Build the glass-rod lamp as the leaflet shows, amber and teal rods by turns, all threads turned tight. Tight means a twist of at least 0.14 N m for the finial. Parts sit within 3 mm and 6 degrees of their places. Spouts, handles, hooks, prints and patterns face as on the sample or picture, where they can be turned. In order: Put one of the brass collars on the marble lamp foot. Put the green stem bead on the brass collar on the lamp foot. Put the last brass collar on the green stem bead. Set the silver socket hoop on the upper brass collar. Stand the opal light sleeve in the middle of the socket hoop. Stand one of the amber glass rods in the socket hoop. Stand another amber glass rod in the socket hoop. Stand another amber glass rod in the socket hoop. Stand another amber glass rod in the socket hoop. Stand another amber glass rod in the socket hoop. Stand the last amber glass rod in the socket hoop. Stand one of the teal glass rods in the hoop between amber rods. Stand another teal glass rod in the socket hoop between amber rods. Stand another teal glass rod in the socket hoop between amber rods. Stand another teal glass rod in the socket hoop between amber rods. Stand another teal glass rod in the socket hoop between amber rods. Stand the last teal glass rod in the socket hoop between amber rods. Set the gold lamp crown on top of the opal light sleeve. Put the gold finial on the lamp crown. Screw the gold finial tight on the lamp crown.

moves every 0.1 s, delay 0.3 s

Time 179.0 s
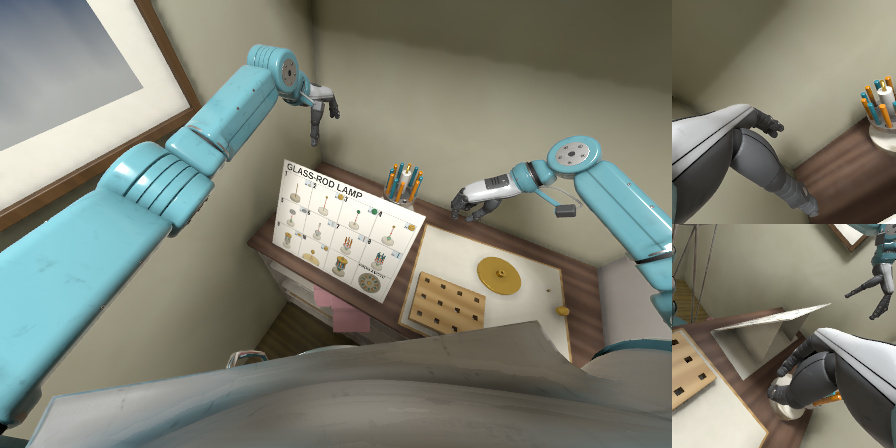C555 R582614329497600501403497523008t515530625i515563626m506543574e622571257 L490586387510599512454515413096t515512623i521394624m504394625e443552297

R508517453499513500500
R507521451499516499500
R507522450498517499500
R507523451498518499500
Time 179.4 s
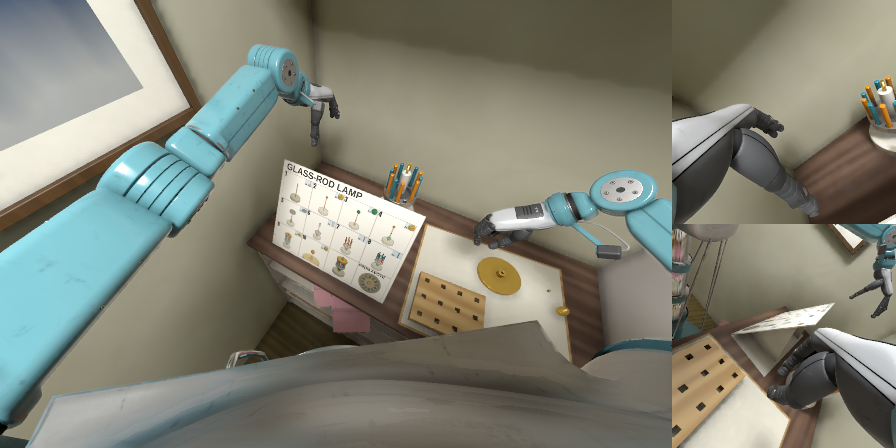C555 R588618310497600501406497534008t515530625i515563626m506543574e624571235 L490586387510599512454515413096t515512623i521394624m504394625e443552297

R507525452499518499500
R506527454499517499500
R505528458499516499500e454510453
R502525470499511499500e460512469
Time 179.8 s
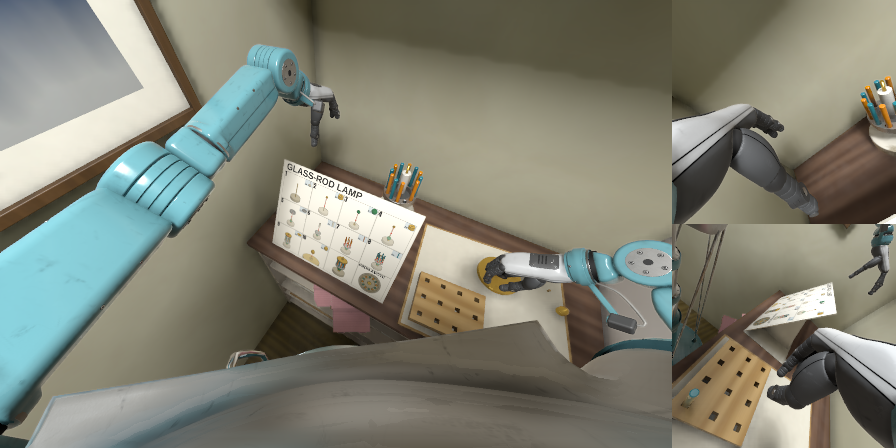C555 R591628289499600501418498558008t515530625i515563626m506543574e612576207 L490586387510599512454515413096t515512623i521394624m504394625e443552297

R500520482499506500500
R500512492
R500504498500501500500
hold
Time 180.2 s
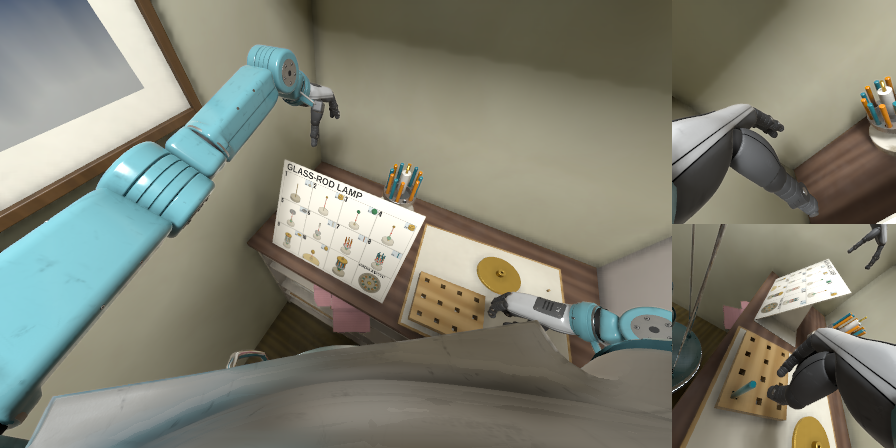C555 R593638275499600500430500571008t515530625i515563626m506543574e597580192 L490586387510599512454515413096t515512623i521394624m504394625e443552297

hold
R498505499
R496512497
R495518495
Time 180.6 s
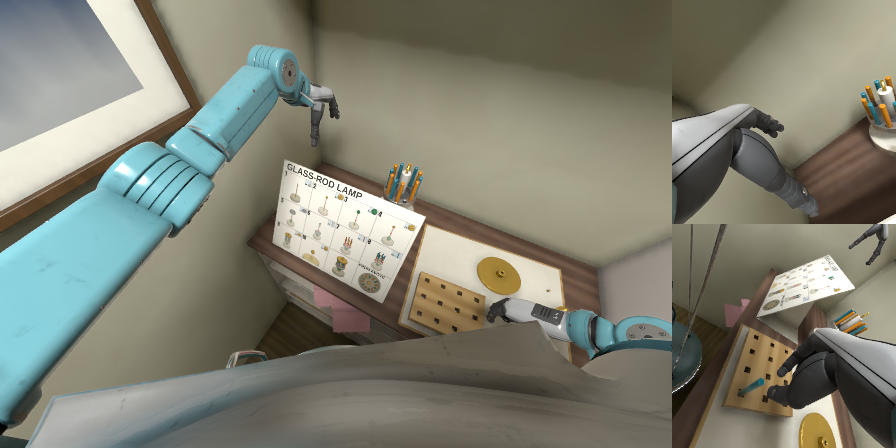C555 R593639275499600500430500572008t515530625i515563626m506543574e596580192 L490586387510599512454515413096t515512623i521394624m504394625e443552297

R495521495500499499500
R497518497
R499513499t500504500i500495500
R500507499500502500500t500506500i501493500
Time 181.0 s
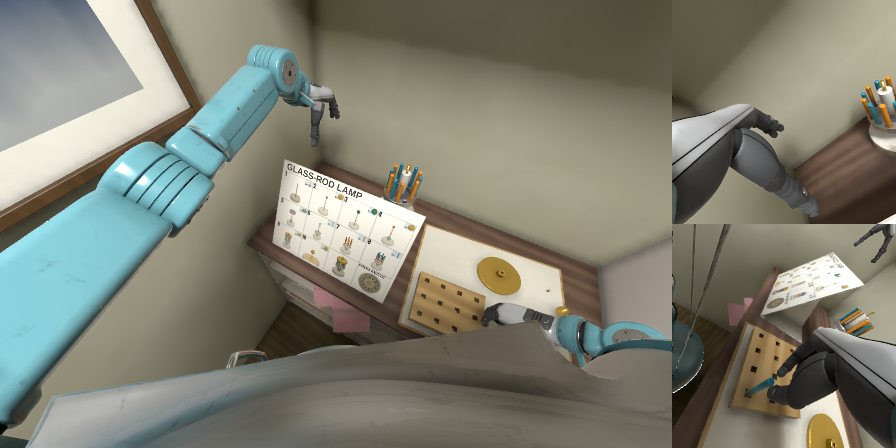C555 R591646273500600500430500571008t515530625i515563626m506543574e594581191 L490586387510599512454515413096t515512623i521394624m504394625e443552297

R500502500500503500500t500506500i501493500
R500500500500503500500t500506500i501493500
R500500500500503500500t501505498i501494498
Rt501510496i502488495m500500497
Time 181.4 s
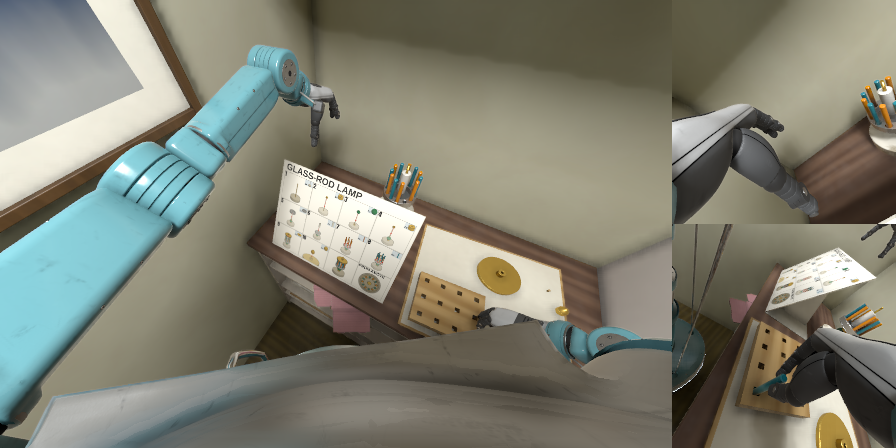C555 R591650272500600500431500573002t515534625i516558626m506543574e592583191 L490586387510599512454515413096t515512623i521394624m504394625e443552297

Rt502516494i503483492
Rt502518494m500500497
Ri503486494m500500497
R500498500m500500497
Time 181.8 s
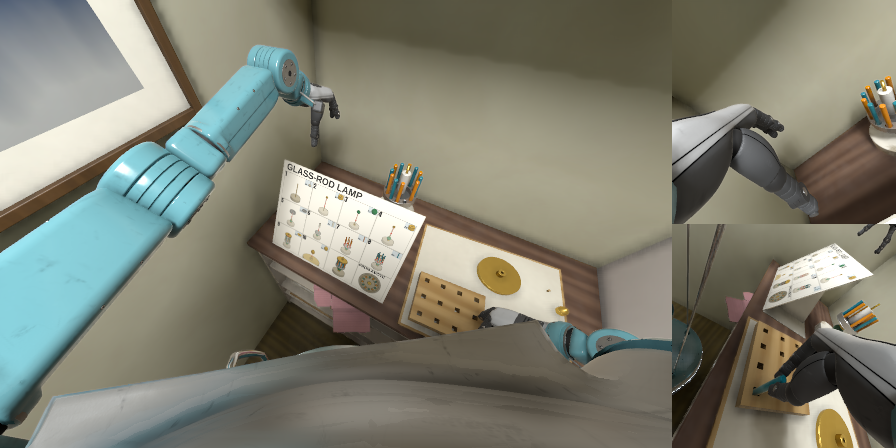C555 R591650272500600500433500575001t515534625i516556626m506544572e591583191 L490586387510599512454515413096t515512623i521394624m504394625e443552297

R500491500m500500497
R500483500
R499477501i501485494m500500497
R498474503e497500498
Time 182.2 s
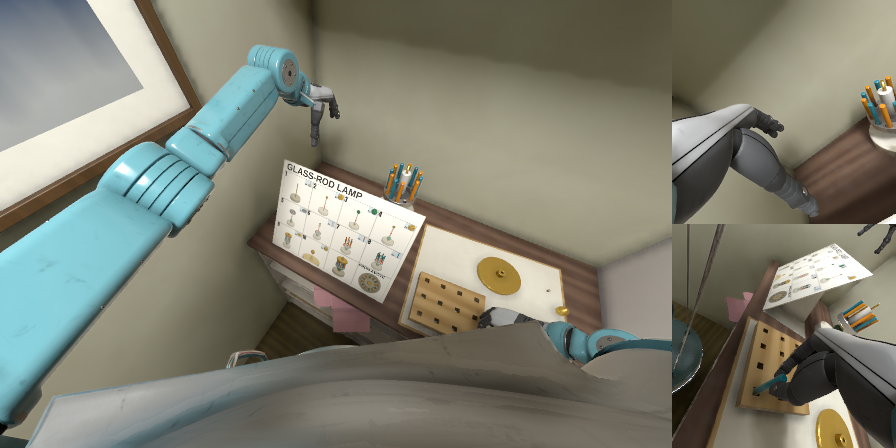C555 R591648272500600500433500575000t514535624i518556626m506544568e592582190 L490586387510599512454515413096t515512623i521394624m504394625e443552297

R494477511500502500500e492512505
R489484521500503501500t504516494m500500497e497516513
R485491534501503501500e505520524
R483495544501503501500e511522534
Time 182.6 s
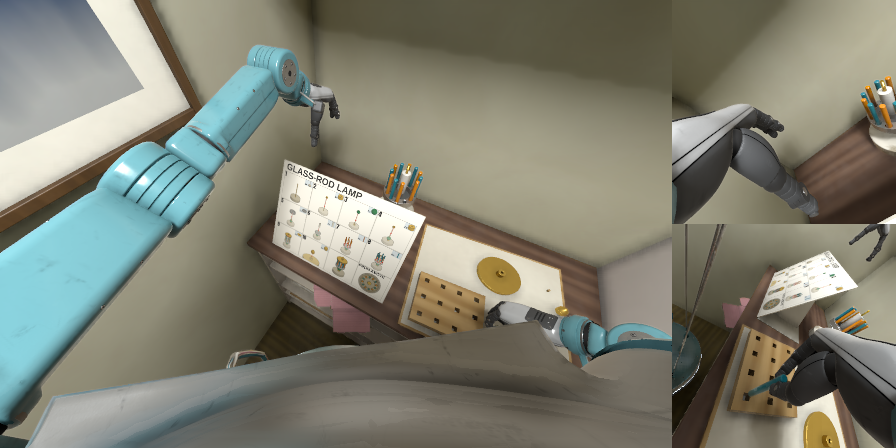C555 R589638275500600500434500575000t514535624i516556626m506544566e591582190 L490586387510599512454515413096t515512623i521394624m504394625e443552297

R484497550501503501500m500501499e516520542
R487498551501503500500
R489497552500503500500
R491495552
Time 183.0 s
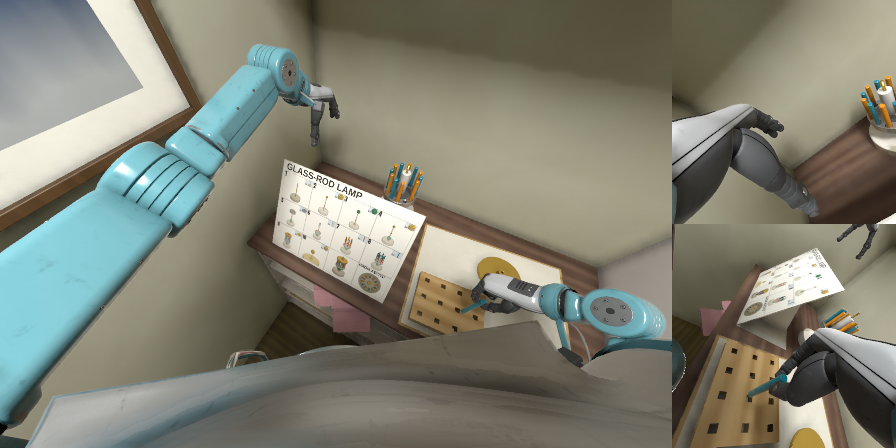C555 R582635292499600501438498578000t515535624i516556626m506544563e595591204 L490586387509599512454515413096t515512623i521394624m504394625e443552297

R491492552501501501500
R490490551
R488488550e498507553
R485486549
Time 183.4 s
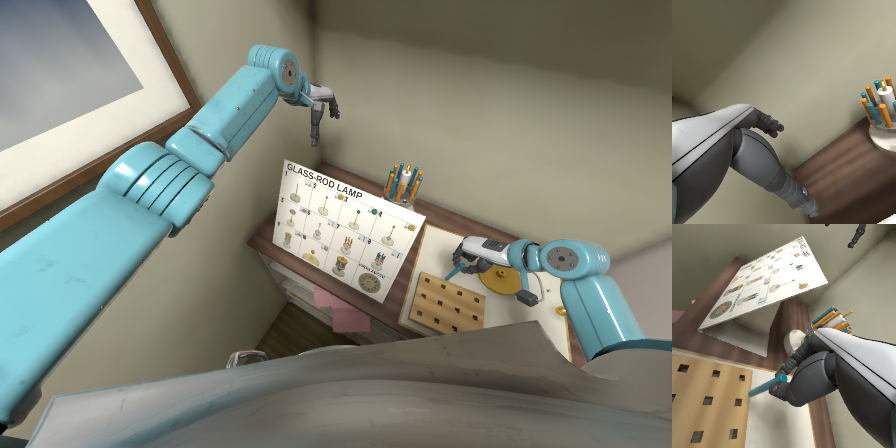C555 R578633315498600501440498580000t515535624i516556626m506545563e600597227 L490586387509599512454515413096t515512623i521394624m504394625e443552297

R483484549501501500500
R482482548
R480481546
R478481545
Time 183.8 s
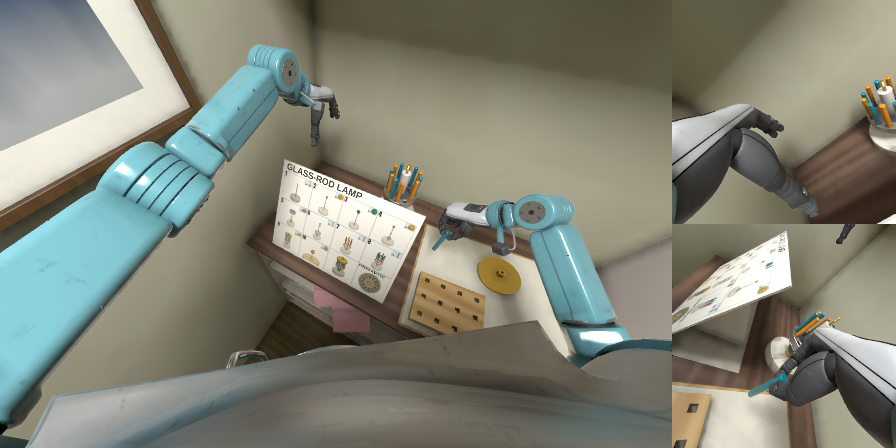C555 R572628336498600501441498580000t515535624i516556626m506545563e598599250 L490586387509599512454515413096t515512623i521394624m504394625e443552297

R477481544e479491547
R477482543e477489545
R478485538e479488538
R482490531
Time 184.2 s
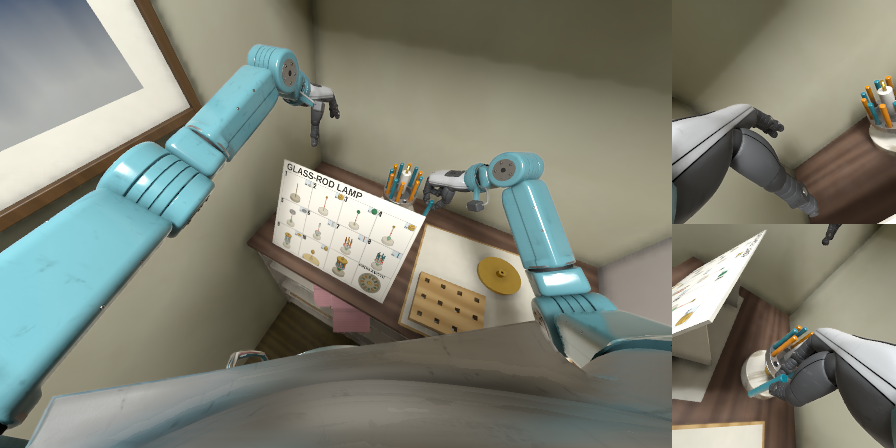C555 R563620356498600501441498581000t515535624i516556626m506545563e592595272 L490586387509599512454515413096t515512623i521394624m504394625e443552297

R488497520
R494503510
R498504503
R500501501
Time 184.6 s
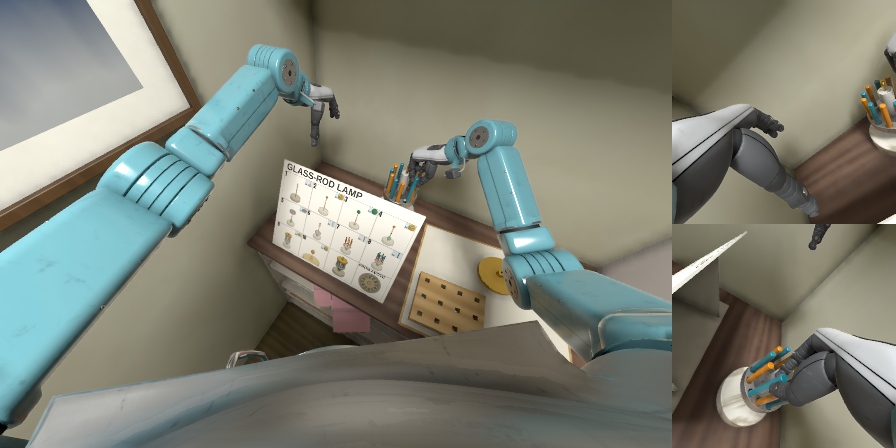C555 R555615369498600501441498581000t515535624i516556626m506545563e584591285 L490586387509599512454515413096t515512623i521394624m504394625e443552297

hold
hold
hold
R501502500499500499500
R501504501497500498500
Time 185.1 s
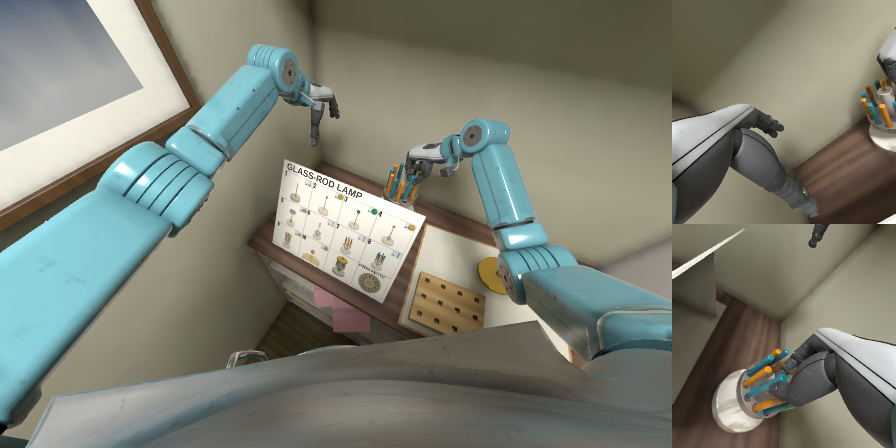C555 R555616371498600502441497581000t515535624i516556626m506545563e583591285 L490586387510599512454515413096t515512623i521394624m504394625e443552297

R500505501
R500506500
R500506500
R500506500
R500506500
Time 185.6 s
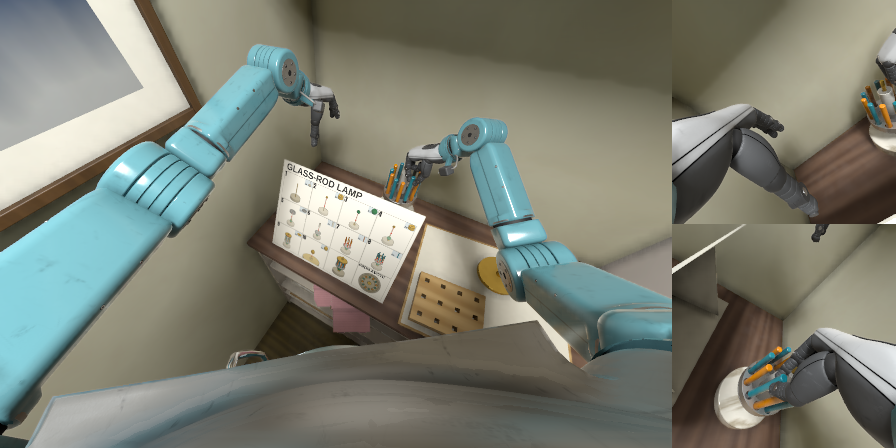C555 R555618371500600499441501581000t515535624i516556626m506545563e583590286 L490586387510599512454515413096t515512623i521394624m504394625e443552297

R500506500
R500505500
R500505500
R500506500
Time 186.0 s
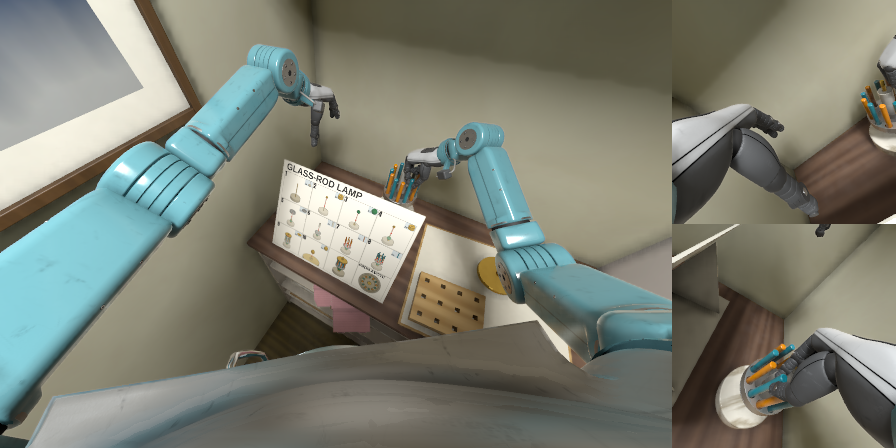C555 R555621371500600499441501581000t515535624i516556626m506545563e583591285 L490586387510599512454515413096t515512623i521394624m504394625e443552297

R500506500t504515495i502486495
R500504500500501500500t502507498i501493498
R500502500500502500500t499500500i500500499
R500500500500502500500t499499500i500501500
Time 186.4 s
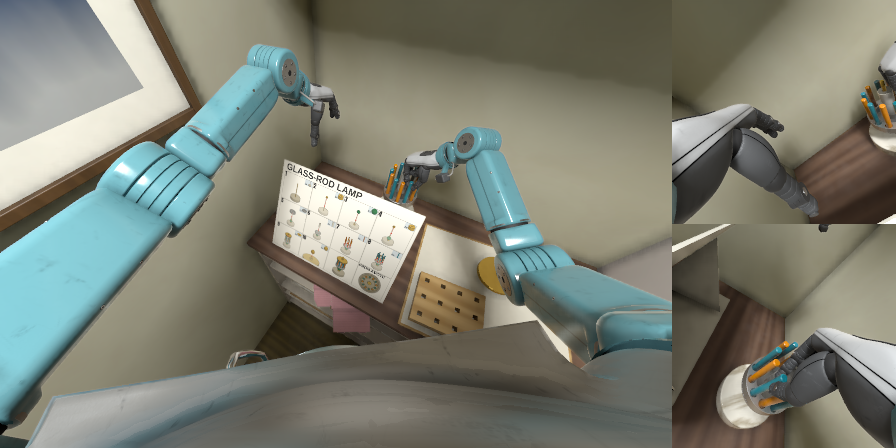C555 R555623371500600499441501581000t515535624i516556626m506545563e582591285 L490586387510599512454515413096t515512623i521394624m504394625e443552297

Rt500498500i500501500
Rt500498500i500501500
Rt500497500i500502500
hold
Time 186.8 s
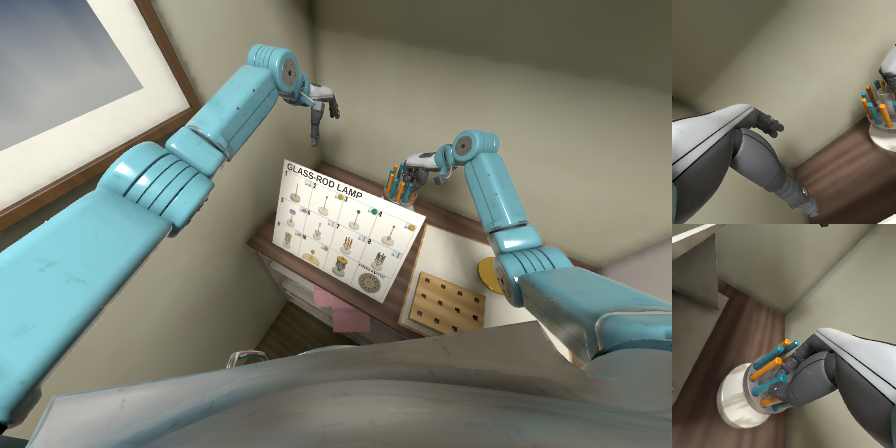C555 R555624371500600499443501582003t515533624i516559626m506545563e582592285 L490586387510599512454515413096t515512623i521394624m504394625e443552297

Rt500499500i499503500m500500502
Rm500500504
R500495500t500501500m500499504
R500487500m500499507
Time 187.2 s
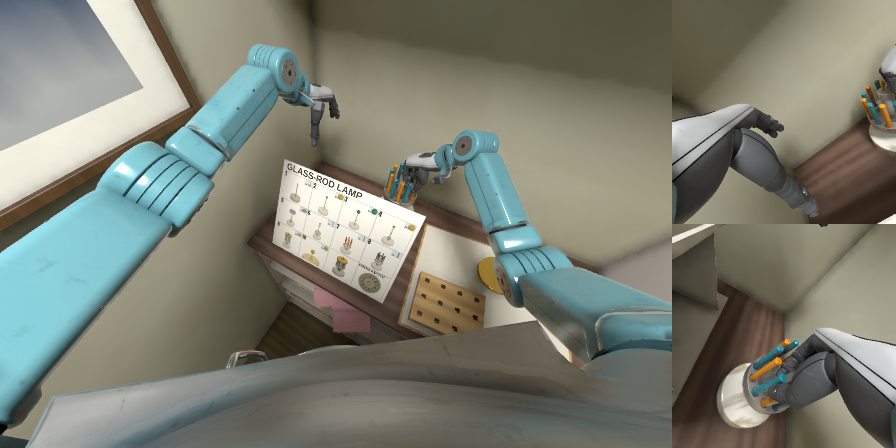C555 R555624371500600499443501582007t515531624i516560626m506545563e582592285 L490586387510599512454515413096t515512623i521394624m504394625e443552297

R503483498m500500504
R507484495500501500500m500501504
R518489488500502500500t500495500i500505500m500500502
R531494480499503501500t500493500i500507500m500500502
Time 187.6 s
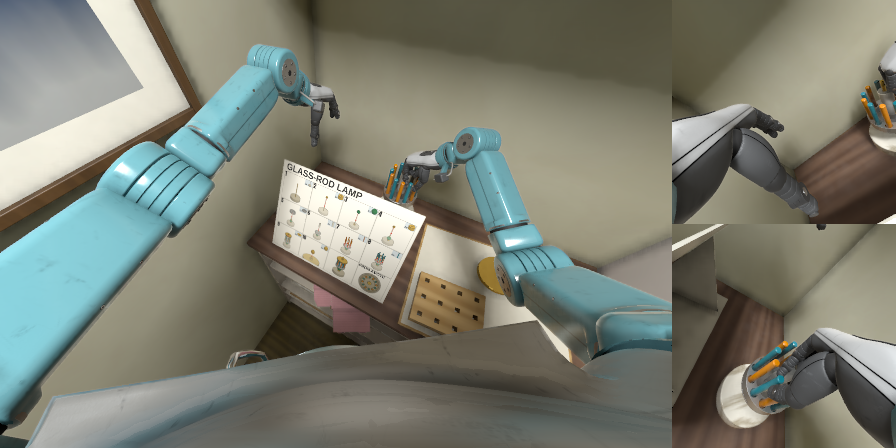C555 R555620371500600499443501582007t515531624i515562626m506544569e583591285 L490586387510599512454515413096t515512623i521394624m504394625e443552297

R539499474499504501500m500500502
R542502471499505501500
R543506471499506501500
R543508472499507502500m500499501e518505467
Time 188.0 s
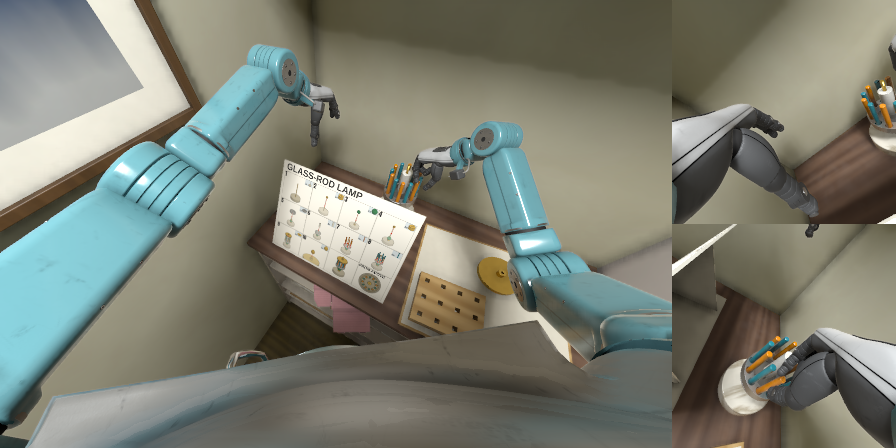C555 R565616364499600499446500584014t515526624i515567626m507544572e592592278 L490586387510599512454515413096t515512623i521394624m504394625e443552297

R543511472499508502500
R543513472498509502500
R542516473498510502500
R541519474499511502500
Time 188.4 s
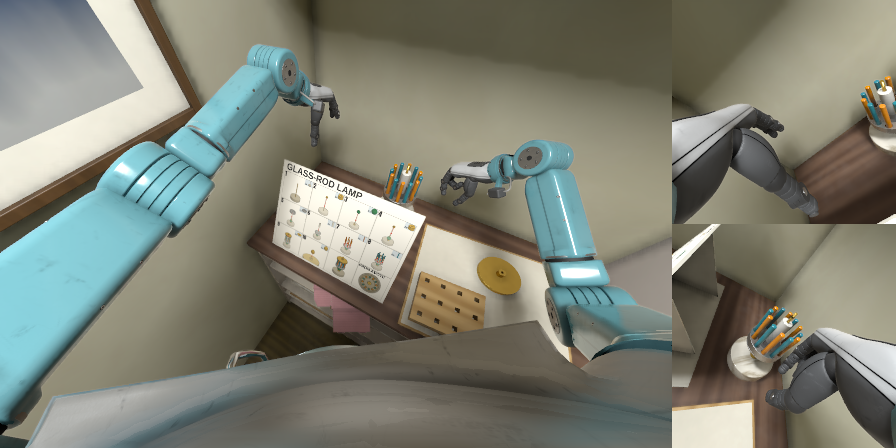C555 R583619352496600498454500589017t515525624i515569626m507544574e600594263 L490586387510599512454515413096t515512623i521394624m504394625e443552297

R540521474499512503500
R540523475499513503500
R539526475499512503500
R537528475499512502500
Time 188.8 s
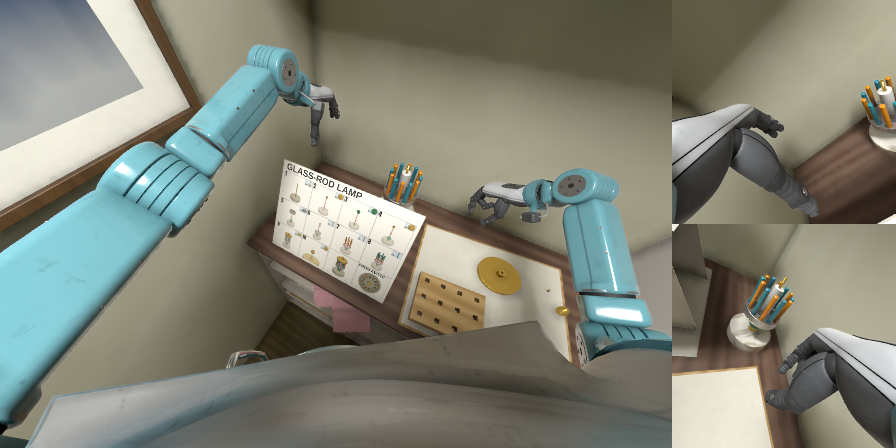C555 R601626340492600498468500595017t515524624i515569626m507543574e604595249 L490586387510599512454515413096t515512623i521394624m504394625e443552297

R537529476499512502500
R536530477499511502500
R534532477500510502500
R532533479500509502500e495504496
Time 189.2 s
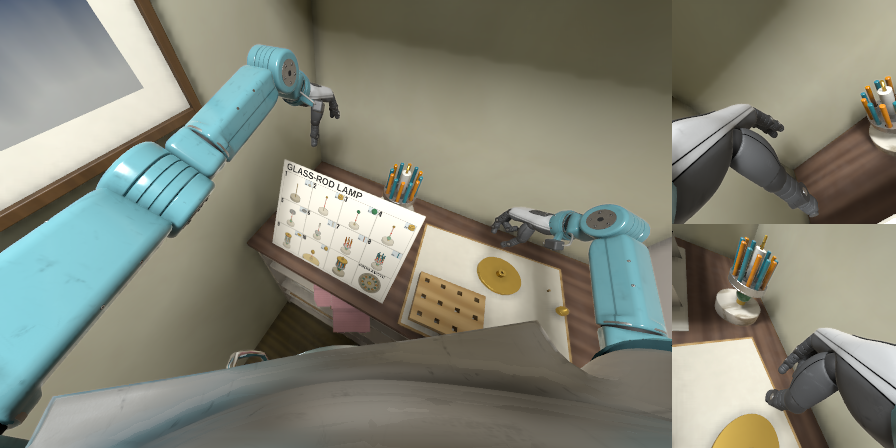C555 R618637329487599498487500599017t515524624i515569626m507543574e603596240 L490586387510599512454515413096t515512623i521394624m504394625e443552297

R524529483500507502500e495503500
R513523490500505501500
R506514495
R501506499
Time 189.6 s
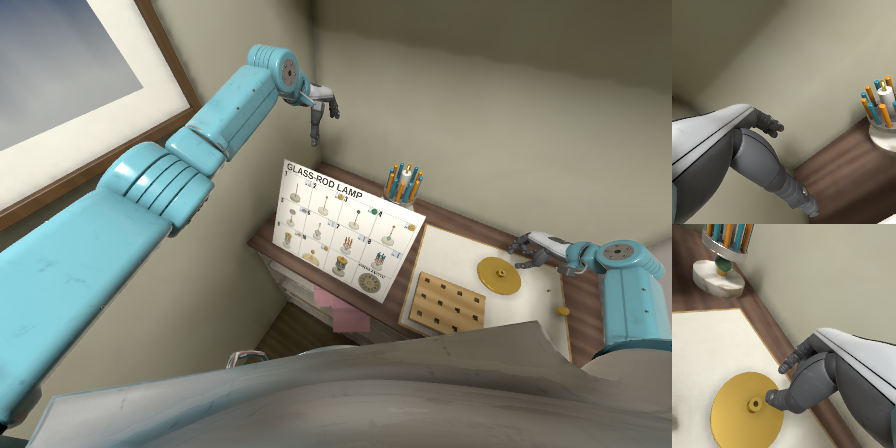C555 R632651320483599500501500600017t515524624i515569626m507543574e602597238 L490586387510599512454515413096t515512623i521394624m504394625e443552297

R500501500
hold
R500500500
R497503501
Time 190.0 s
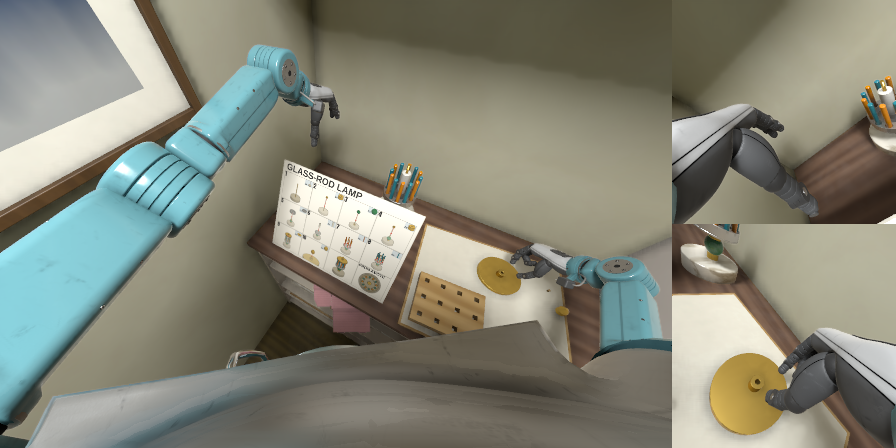C555 R634656318482598501504500600017t515524624i515569626m507543574e601598238 L490586387510599512454515413096t515512623i521394624m504394625e443552297

R494508501
R491514500
R489519500
R490519500
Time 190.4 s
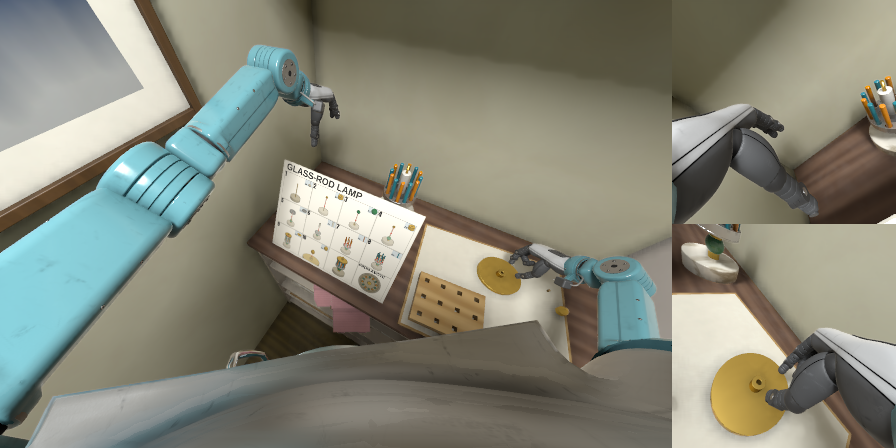C555 R633658318483598501504500600017t515524624i515569626m507543574e600598239 L490586387510599512454515413096t515512623i521394624m504394625e443552297

R494515501t501501500i500498500
R497509501500501500500t500505500i500493500
R499504500500503500500t500505500
R500501499500503500500t500505500i500493500
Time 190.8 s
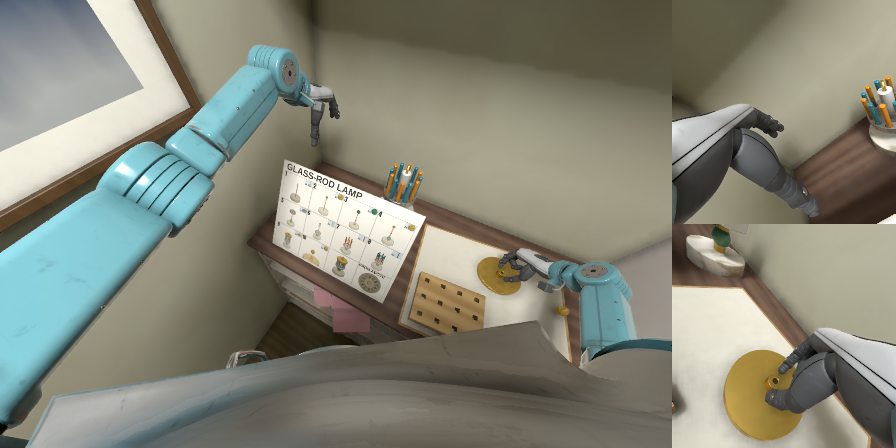C555 R630665318483598501504500600017t515525624i515569626m507543574e597600240 L490586387510599512454515413096t515512623i521394624m504394625e443552297

R500502499500503500500t500499500i500492500
R500502500500503500500t500501500i500496499
R500502499t501508498i501492497m500500499
Rt502516496i502488495m500500497
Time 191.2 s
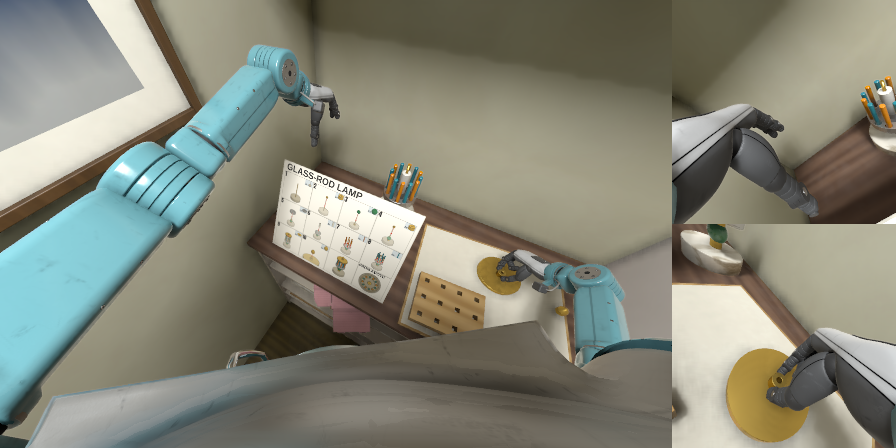C555 R629666318483598502508499600010t515528625i515562627m507543574e596601239 L490586387510599512454515413096t515512623i521394624m504394625e443552297

Rt502519494i503485494
Rt502517495m500500497
R499496500i503484495m500500497
R499487500m500500497
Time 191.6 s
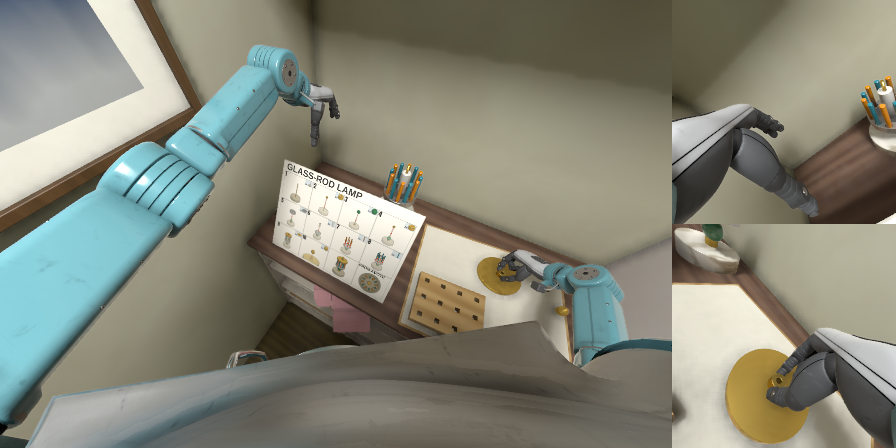C555 R629666318483599502509500600008t515529624i516560625m507543572e596601239 L490586387510599512454515413096t515512623i521394624m504394625e443552297

R494473506m500500497
R486463512500501500500
R477459519i501484494m500500497
R472459523500501500500
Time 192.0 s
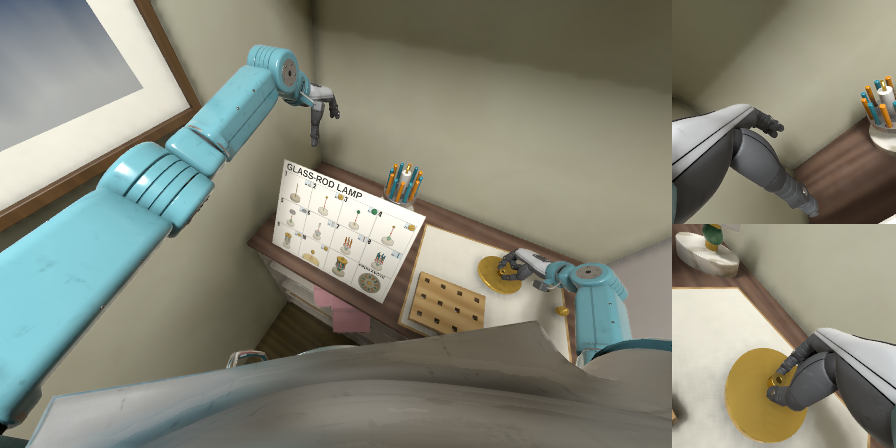C555 R628661319483598502510500600008t515529624i517560626m507544568e596601237 L490586387510599512454515413096t515512623i521394624m504394625e443552297

R469461526500501500500m500500497
R468462527500501500500e494504518
R468463528500501500500
R467464528500501501500t501517495m500501498
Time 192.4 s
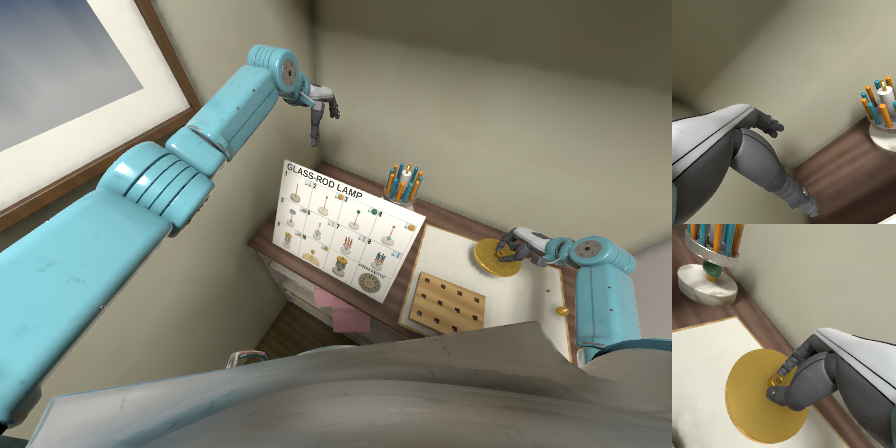C555 R617643328483599502511500599008t516529624i515560626m507544565e595601238 L490586387509599512454515413096t515512623i521394624m504394625e443552297

R467465528
R467466529500501500500
R466467530
R465468530
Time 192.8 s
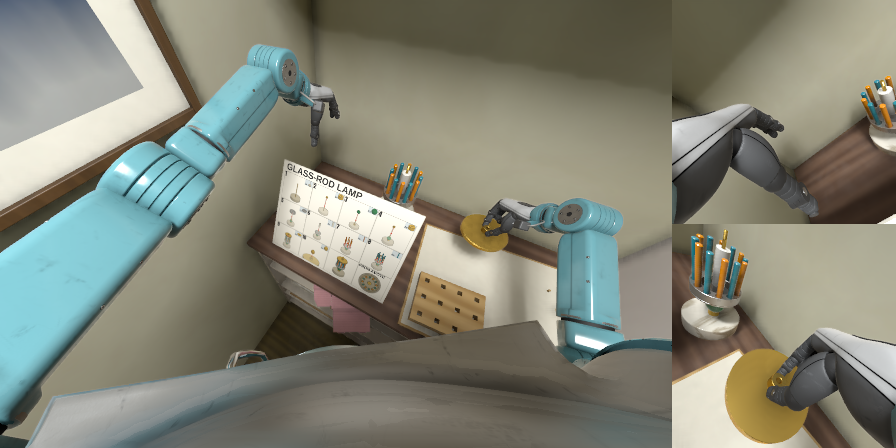C555 R602628340483599502513500599008t516529624i515560626m507544563e593602249 L490586387509599512454515413096t515512623i521394624m504394625e443552297

R465469530
R464471531
R463474532
R462476532501501501500
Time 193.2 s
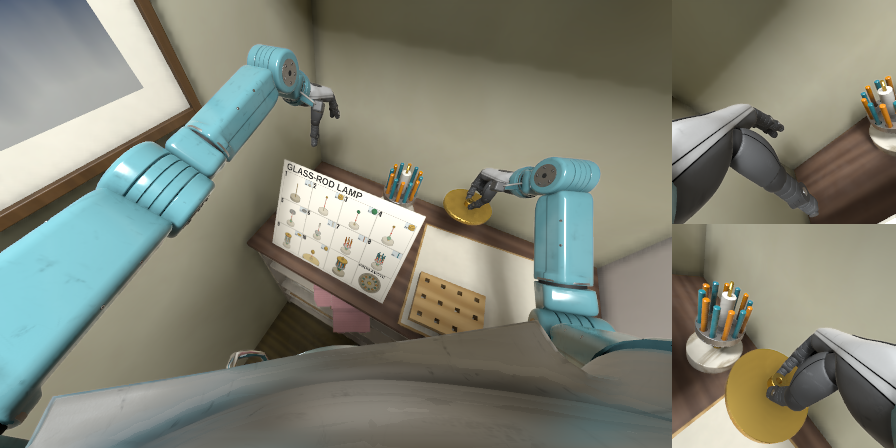C555 R587614353483599502514500599008t516529624i515560626m507545563e590599265 L490586387509599512454515413096t515512623i521394624m504394625e443552297

R460480533
R459486534
R460493534
R463500531
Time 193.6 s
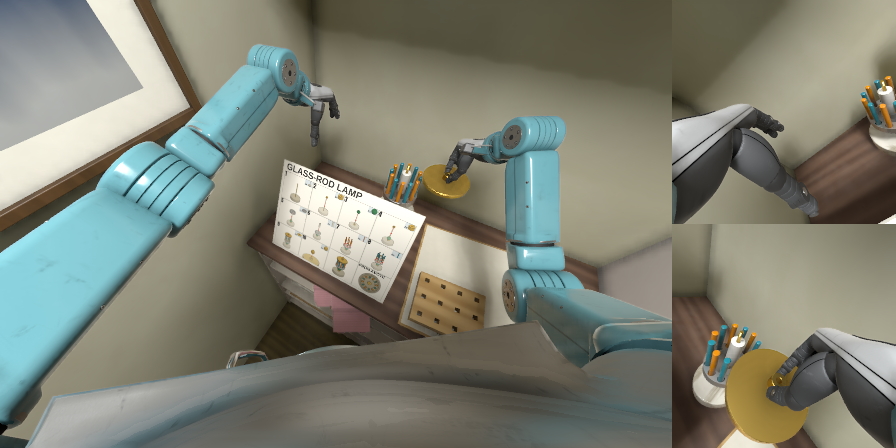C555 R571604368483598502515500599008t516529624i515560626m507545563e582594281 L490586387509599512454515413096t515512623i521394624m504394625e443552297

R472506523
R484510513
R494509505
hold
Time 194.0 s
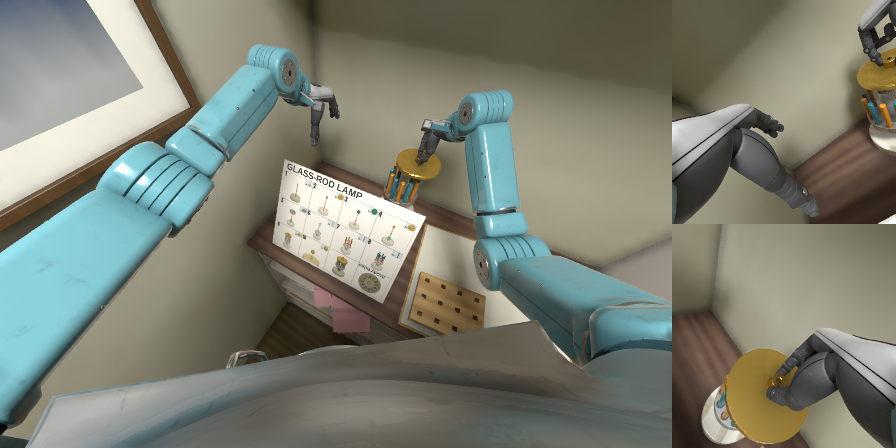C555 R555603380483598502515500599008t516529624i515560626m507545563e572589292 L490586387510599512454515413096t515512623i521394624m504394625e443552297

R500501500500500500500
hold
hold
R500501500
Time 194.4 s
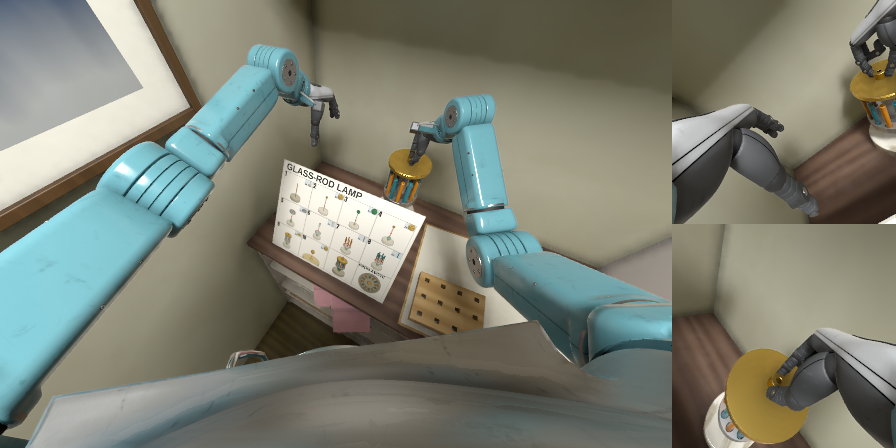C555 R554606382483598503515500599008t516529624i515560626m507545563e571589292 L490586387510599512454515413096t515512623i521394624m504394625e443552297

R500503500501500499500
R500505500502500498500t500516495
R500505500
R500505500
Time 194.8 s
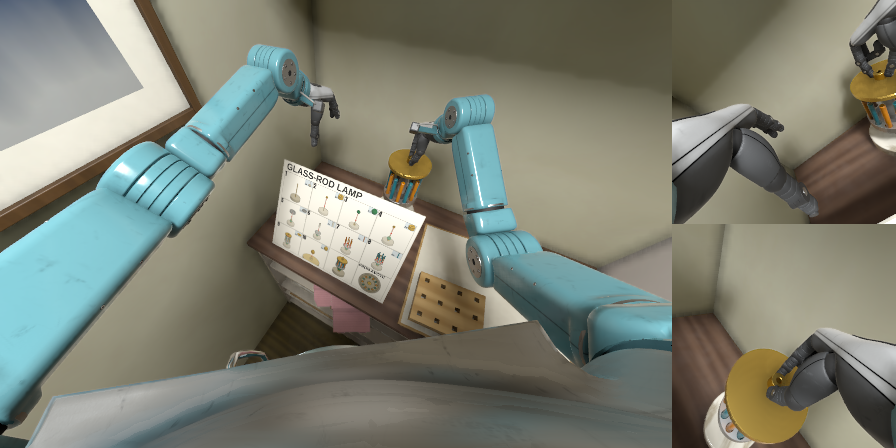C555 R554607382483599503515499599008t516529624i515560626m507545563e571589292 L490586387510599512454515413096t515512623i521394624m504394625e443552297

R500505500
R500505500
R500505500
R500506500
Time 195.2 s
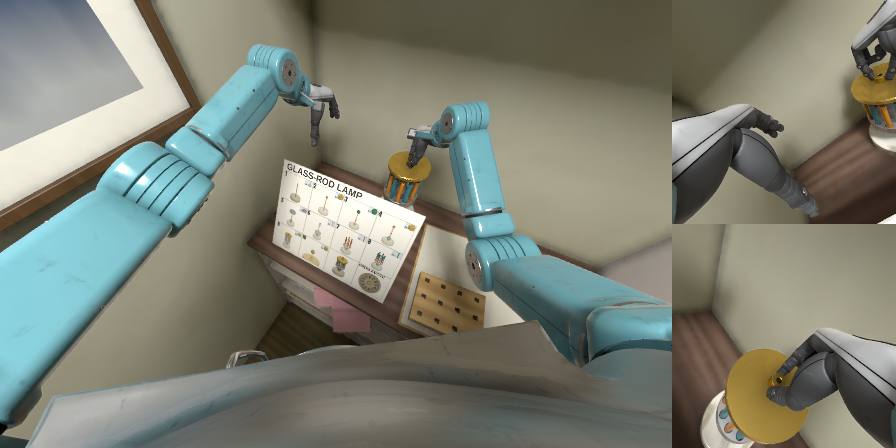C555 R554609382485599504515498599008t515529624i515560626m507545563e571591290 L490586387510599512454515413096t515512623i521394624m504394625e443552297

R500506500
R500505500
R500504500
R500505500
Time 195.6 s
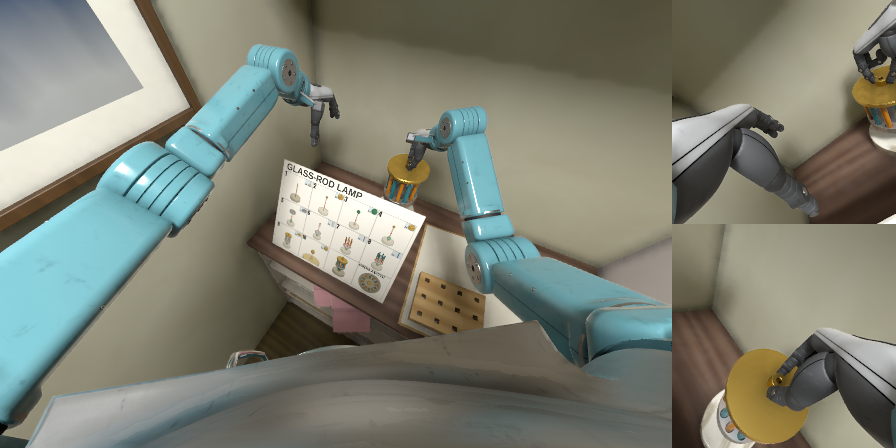C555 R554612382484599504515498599008t515529624i515560626m507545563e570591290 L490586387510599512454515413096t515512623i521394624m504394625e443552297

R500505500
R500505500
R500505500
R500505499
